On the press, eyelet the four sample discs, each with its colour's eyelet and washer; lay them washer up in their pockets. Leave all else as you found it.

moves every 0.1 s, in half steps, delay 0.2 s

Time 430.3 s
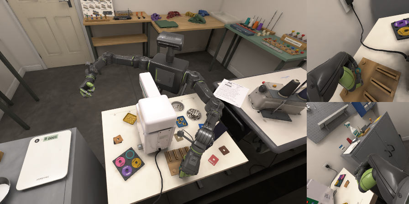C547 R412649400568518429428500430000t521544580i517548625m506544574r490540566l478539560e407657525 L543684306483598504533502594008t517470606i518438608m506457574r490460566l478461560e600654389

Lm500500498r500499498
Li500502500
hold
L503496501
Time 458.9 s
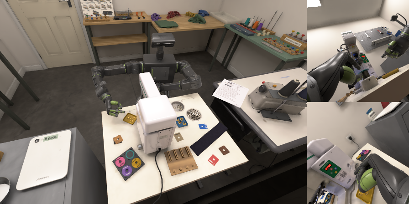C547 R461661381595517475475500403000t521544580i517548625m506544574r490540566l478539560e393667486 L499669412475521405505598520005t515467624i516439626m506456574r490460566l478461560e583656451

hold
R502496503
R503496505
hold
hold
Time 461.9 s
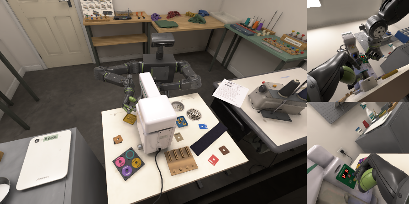C547 R482650374570517431430500429000t521544580i518544623m506544574r490540566l478539560e406656467 L498669412475521405506598520005t515467624i516439626m506456574r490460566l478461560e583656451

hold
Ri500502501
hold
hold
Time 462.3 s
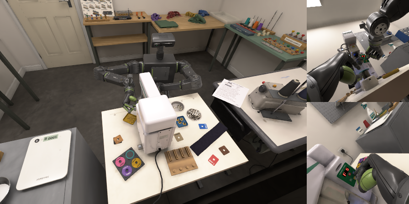C547 R483650375571518432431500428000t521544580i517546624m506544574r490540566l478539560e405656468 L499670412475521405505598520005t515467624i516439626m506456574r490460566l478461560e583656451

hold
hold
R499496503
hold
hold
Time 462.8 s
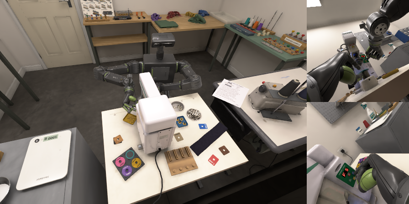C547 R482650375571518432431500428000t521544580i518548625m506544574r490540566l478539560e405656469 L499670412475521405505598520005t515467624i516439626m506456574r490460566l478461560e583656451

hold
L500496493
L497496483
L496498482
L495498484
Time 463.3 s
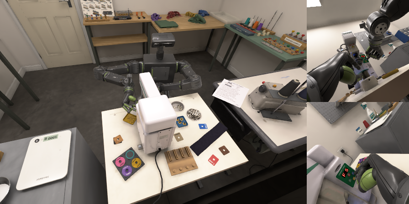C547 R482650375571518432431500428000t521544580i518548625m506544574r490540566l478539560e405656469 L499669411475521405505598520005t515467624i516439626m506456574r490460566l478461560e583656451

L499498491
hold
hold
Lt499496501i500506500
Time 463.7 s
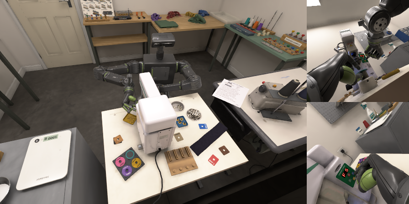C547 R482650375571518432431500428000t521544580i518548625m506544574r490540566l478539560e405656469 L498669408475521405505598520005t515467624i516439626m506456574r490460566l478461560e583657451

hold
L501498502t500495500i501507500
Lt500493499i501506499
Lt500493499
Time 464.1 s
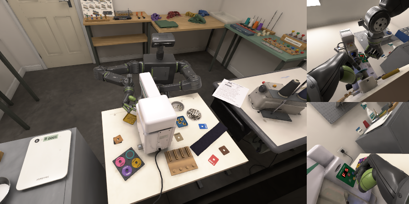C547 R482650375571518432431500428000t521544580i518548625m506544574r490540566l478539560e405656469 L498669408475521405505598520001t515466625i516443626m506456574r490460566l478461560e583657451

Lt500494499
Lt500497499i500504499
Lt501493497i501508497m500500498r500500498l501500498
Li502509497m500500497r500500497
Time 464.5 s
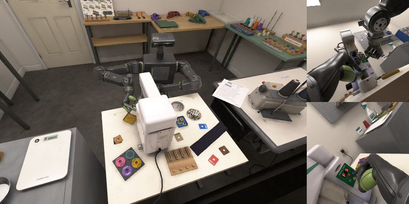C547 R482650375571517432431500428000t521544580i518548625m506544574r490540566l478539560e405656469 L498669408475521405505598520000t515462625i517447626m506456574r490460566l478461560e583657451

R499496503 L502496499t501492497i502509497m500500497l501500497
R493492511 L502486503m500500497r500500497
R483482518504498502500 L505476508m500500497r500500497l501500497e503480505
R479456508512494504500 L510474524502500499500m500500497r500500497
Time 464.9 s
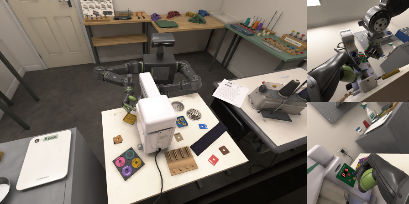C547 R482650375571518432431500428000t521544580i518548625m506544574r490540566l478539560e405656469 L498669408475521405505598520000t515461624i517448626m506456571r490460563l479461557e583657451

R481428496519490507500 L513474539505502497500
R485410491522488510500 L502468548516504492500m500500497r500499498l500499498
R484402486525488510500e529438494 L487462551528504488500e501456513
R487400487527486509500e541436486 L477458554531506485500e491450515
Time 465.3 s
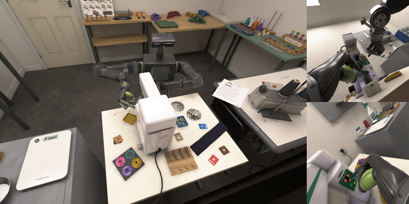C547 R477642376573525436434504425000t521544580i518548625m506544574r490540566l478539560e404652472 L499665412475523406507597522000t515461624i518449626m506456568r490460560l479461555e585653452

R490400487528486506500e555438478 L474458554531506485500t501493498m500499498r499499498l500499499e489454516
R497406488525488503500e565442471 L482468542524504490500e489468512
R503410489523490500500e577442469 L487480529516504492500e491478508
R505420490521492499500e582444473 L495488515510502496500
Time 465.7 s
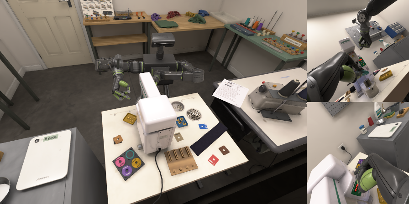C547 R474622374576541450441515421000t521544580i518548625m506544574r490540566l478539560e412639469 L495657424475546415517589543000t515461624i518449626m506456565r490459559l479460553e584643455

R506432491518494498500 L499494506
R505442492517496497500
R504452495511498495500
R505468497507498496500
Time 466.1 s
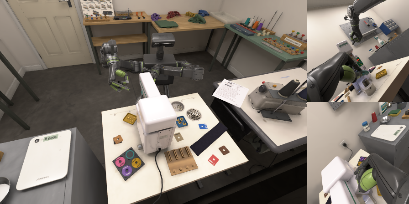C547 R475605372580548463446528420000t521544580i518548625m506544574r490540566l478539560e430627463 L493655428475554419520584550000t515461624i518449626m506455564r490459558l479459552e583640456

R502482499503500498500
hold
hold
R498498501
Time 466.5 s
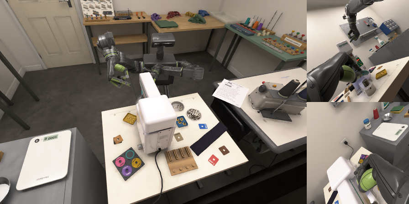C547 R477598371582549469449535421000t521544580i518548625m506544574r490540566l478539560e447620461 L493655428475553419520584550000t515461624i518449626m506455564r490459558l479459552e583640456

hold
Lt502493498r500499500
hold
R503498501
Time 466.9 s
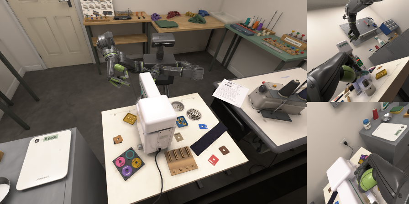C547 R476598371581549468448535422000t521544580i518548625m506544574r490540566l478539560e447620461 L493655428475553419520584550000t515461624i518449626m506455564r490459558l479459552e583640456

hold
hold
R504496502
hold
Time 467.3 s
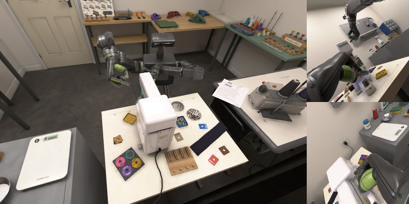C547 R476598371581549468448535422000t521544580i518548625m506544574r490540566l478539560e447620461 L493655428475553419520584550000t515461624i518449626m506455564r490458558l479459552e583640456

B500498501
B501494504
B501487508
B501480512
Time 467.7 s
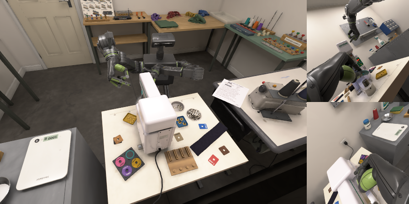C547 R477598371581549468449535422000t521544580i518548625m506544574r490540566l478539560e447620461 L493655427475553419520585550000t515461624i518449626m506455564r490458558l479459552e583640456

B501473516
B502468520
B503462523
B504456527
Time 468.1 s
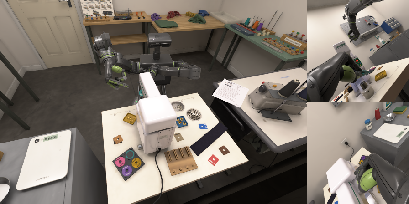C547 R474598368583549471452535420000t521544580i518548625m506544574r490540566l478539560e442620457 L488655425478553418518585550000t515461624i518449626m506455564r490458558l479459552e577640457

B504452530
B504447533
B505443535
B505439538
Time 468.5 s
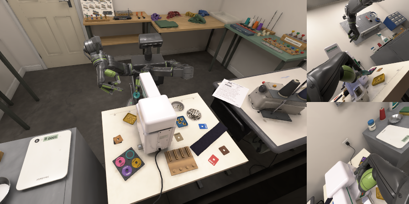C547 R469598360585549478459535416000t521544580i518548625m506544574r490540566l478539560e430620447 L478655419485553417514584552000t515461624i518449626m506455564r490458558l479459552e565640458

Lt503493498i500508497 B505436540
B506434541
B507432542
B506431542
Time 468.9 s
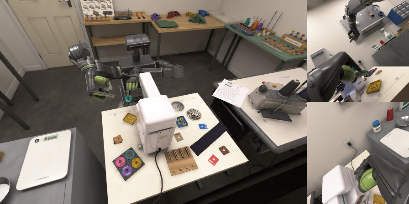C547 R462598350587549489469535412000t521544580i518548625m506544574r490540566l478539560e414620433 L464655409495553416508585553000t516461624i517449625m506455564r490458558l479459552e547640459

B506430543
B506430543
B507431543
B507432543
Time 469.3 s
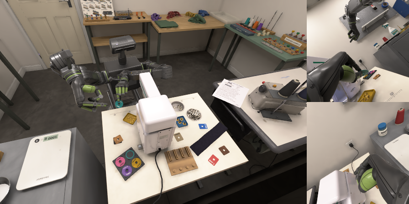C547 R457598338587549500481535408000t521544580i518548625m506544574r490540566l478539560e399620413 L451655397506553416501585553000t516461624i517449625m506455564r490458558l479459552e527640457

B506433542
R501498502 B505435540
B505438538
B505442536
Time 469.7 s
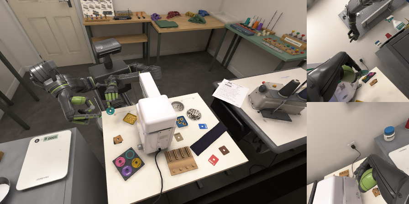C547 R453598325587549511493535407000t521544580i518548625m506544574r490540566l478539560e386620392 L440655383517553417494584553000t516461624i517449625m506455564r490458558l479459552e508640452

B505447533
B504451531
B503455527
B503461524
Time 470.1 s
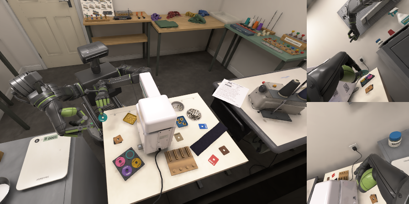C547 R451598314585549520503535406000t521544580i518548625m506544574r490540566l478539560e377620373 L432655370526553419488584552000t516461624i517449625m506455564r490458558l479459552e492640446

B503466521
B502472517
Lt501493498 B501478513
B501485509
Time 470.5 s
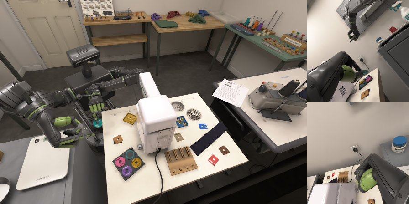C547 R451598307583549526509535407000t521544580i518548625m506544574r490540566l478539560e372620360 L428655361531553421484584551000t516461624i517449625m506455564r490458558l479459552e481640441

B500492506
hold
hold
hold
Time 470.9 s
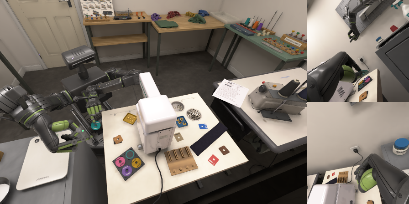C547 R451598304583549528512535407000t521544580i518548625m506544574r490540566l478539560e370620354 L426655358533553422483584551000t515461624i517449625m506455564r490458558l479459552e477640439

hold
hold
hold
hold
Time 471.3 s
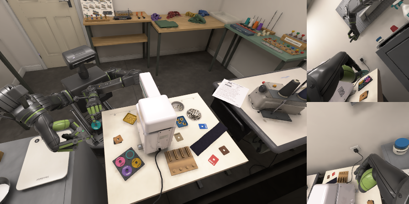C547 R451598304583549528511535407000t521544580i518548625m506544574r490540566l478539560e370620354 L426655358533553422483584551000t515461624i517449625m506455564r490458558l479459552e477640439

L517498489505496504500
L536500475511492507500
L560502460517490513500e515508512
L576502448521486515500e515508512
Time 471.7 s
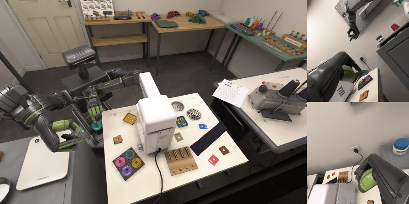C547 R451598304583549528512535407000t521544580i518548625m506544574r490540566l478539560e370620354 L429655356534556424481583553000t515461624i517449625m506455564r490458558l479459552e477641439

L585502440525484517500e508508505
L587502439527484516500e502508496
L588502438527482516500e493504488
L587502436525482517500
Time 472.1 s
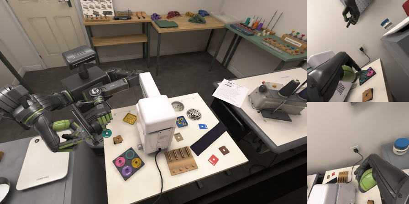C547 R451598305583549528512535407000t521544580i518548625m506544574r490540566l478539560e371620354 L446657345533572439465569563000t515461624i517449625m506455564r490458558l479459552e480643441

L589502435526482519500
L587504439525484517500
L575508446521486515500
L559516459516488511500
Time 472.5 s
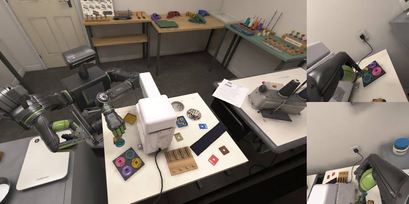C547 R451598304583549528511535407000t521544580i518548625m506544574r490540566l478539560e370620354 L465659332528587460448549570000t515461624i517449625m506455564r490458558l479459552e476644436

L535524476510494505500
L514528492e494508490
L504516500500498500500
L501504502
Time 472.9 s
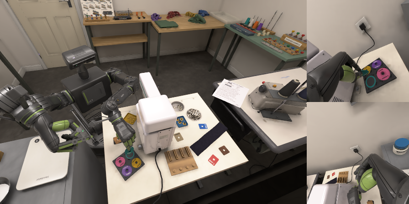C547 R451598304583549528511535407000t521544580i518548625m506544574r490540566l478539560e370620354 L476664325524593472440537571000t515461624i517449625m506455564r490458558l479459552e470647429

hold
hold
L503510498
R499498503 L507522496
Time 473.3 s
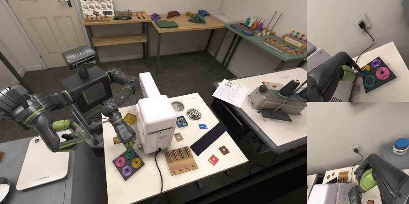C547 R451598304583549528512535407000t521544580i518548625m506544574r490540566l478539560e371620354 L476666325524593472440537570000t515461624i517449625m506455564r490458558l479459552e470647428

L505524497
L502518499t501495499i501506498
Lt500498499i500502499
Lt500501500i500499500
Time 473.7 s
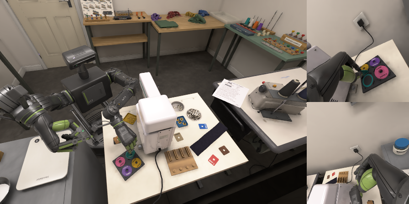C547 R451598304583549528511535407000t521544580i518548625m506544574r490540566l478539560e371620354 L477670323524593472440537570000t515461624i517449625m506455564r490458558l479459552e470650428

Lt500503500i499497500
Lt500505500i499495500
Lt500508500i499490500m500500502r500502503l500502502
Lt500504500i499492500m500503505r500503504l501503503
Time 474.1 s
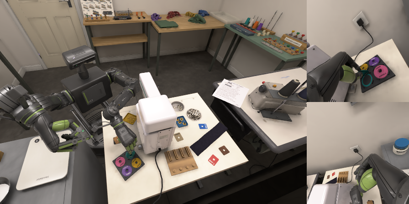C547 R451598304583549528512535407000t521544580i518548625m506544574r490540566l478539560e370620354 L477671323524593472440537570000t515463624i516447625m506455564r490458558l479459552e470650428

Lm500501504r500501506l500501505
hold
L499498506m500500502r500499503l500500503
L496498509m500500502r500500502
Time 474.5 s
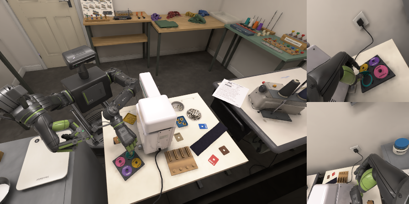C547 R451598304583549528512535407000t521544580i518548625m506544574r490540566l478539560e370620354 L477671323524593472440537570006t515468624i516439625m506457569r490460563l479461556e470650428

L492502514m500500502r500500502l501500502
L489508516m500500502
L489514516m500500502
L489514516m500500502
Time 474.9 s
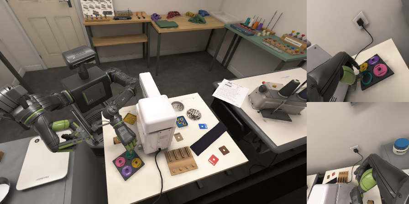C547 R451598304583549528512535407000t521544580i518548625m506544574r490540566l478539560e370620354 L476671325524593471440538570006t515468624i515438625m507457571r490460566l479461559e471650429

L490516514m500500502
L493516511m500500502
L495514510
L494514509
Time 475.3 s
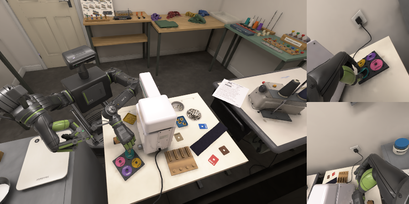C547 R451598304583549528512535407000t521544580i518548625m506544574r490540566l478539560e370620354 L474675328524593471440537570006t515468624i515438625m507457573r490459566l479461560e474652430

L494508509
L495502508
L499498503
L505498497
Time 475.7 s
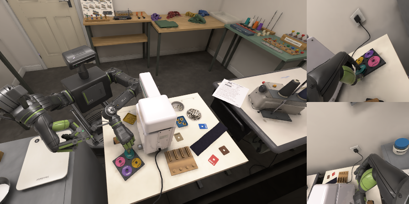C547 R451598304583549528512535407000t521544580i518548625m506544574r490540566l478539560e371620354 L473678329524593471440537570006t515468624i515438625m507457574r490459566l479461560e475653431

L507498493
L507498493
L504496495
Li500501500
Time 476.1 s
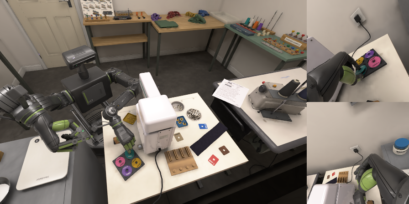C547 R451598304583549528512535407000t521544580i518548625m506544574r490540566l478539560e370620354 L474678328524593472440537570006t515468624i515438625m507457574r490459566l479461560e475653431

L499488503
L497476507
L493456511e494472506
L491446515
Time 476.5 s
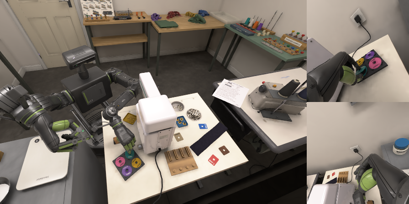C547 R451598304583549528511535407000t521544580i518548625m506544574r490540566l478539560e371620354 L474677327524593472440537570006t515468624i515438626m507457574r490459566l479461560e474653430

L495460510
Li500499500
hold
L499498503
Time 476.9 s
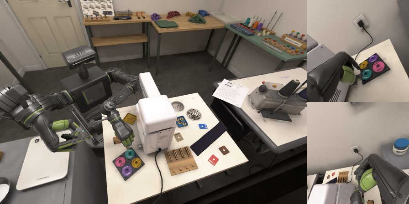C547 R451598304583549528512535407000t521544580i518548625m506544574r490540566l478539560e370620354 L472668329524593471440537570006t515468624i515439625m507457574r490459566l479461560e473648431

L498500504
L499514506
L497532507
L497536507
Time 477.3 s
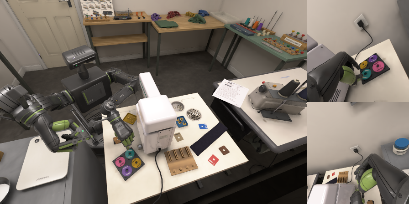C547 R451598304583549528512535407000t521544580i518548625m506544574r490540566l478539560e370620354 L472669329524593471440537570006t515468624i516438625m507457574r490459566l479461560e473648431

L499532506
L503522501
L505512497
L506504494
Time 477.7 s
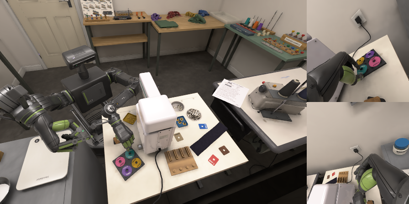C547 R451598304583549528512535407000t521544580i518548625m506544574r490540566l478539560e370620354 L472677330524593472440537570006t515468624i516438625m507457574r490459566l479461560e475652432

L507500493
L507498493
L506496494
hold
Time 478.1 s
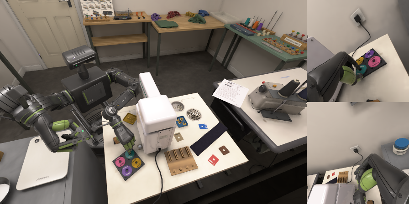C547 R451598304583549528512535407000t521544580i518548625m506544574r490540566l478539560e370620354 L474678328524593472440537570006t515468624i516438625m507457574r490459566l479461560e475653431

hold
L499488503
L499476506
L493456511e494474506
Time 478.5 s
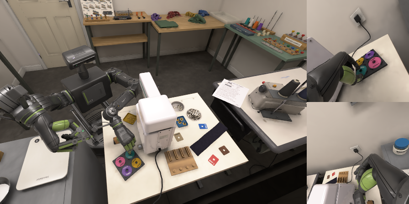C547 R451598304583549528512535407000t521544580i518548625m506544574r490540566l478539560e370620354 L474678327524593472440537570006t515468624i516438625m507457574r490459566l479461560e475653430

L490446514e493466507
L493460511
hold
L501498502
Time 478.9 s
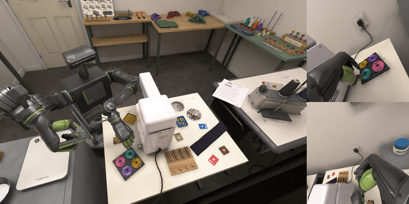C547 R451598305583549528512535407000t521544580i518548625m506544574r490540566l478539560e370620354 L473669329524593471440538570006t515468624i516438625m507457574r490459566l479461560e474649431

hold
L499496503t500506500i499494500
L495486508t500517500i499483500
L490472514
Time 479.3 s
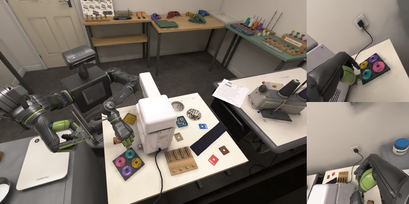C547 R451598304583549528511535407000t521544580i518548625m506544574r490540566l478539560e370620354 L473668329524593472440537570006t515468624i516438625m507457574r490459566l479461560e473648431

L485456521i500489500
L481444526
L481442526
L483446525t500501500
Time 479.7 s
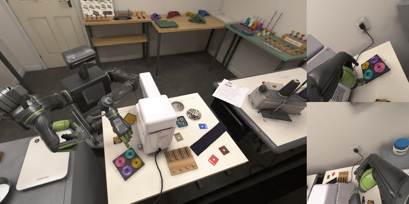C547 R451598304583549528512535407000t521544580i518548625m506544574r490540566l478539560e370620354 L470662332524593471440537570031t515484624i515421626m507457574r490459566l479461560e473645432

L487460520
L490472514
L495486508
hold
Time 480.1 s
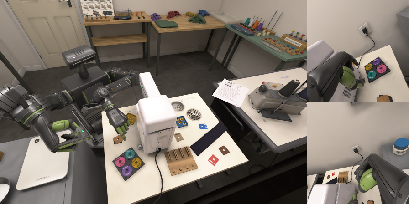C547 R451598304583549528512535407000t521544580i518548625m506544574r490540566l478539560e370620354 L466652337524593471440537570032t515486624i515421626m507457574r490459566l479461560e472640434

hold
hold
hold
hold
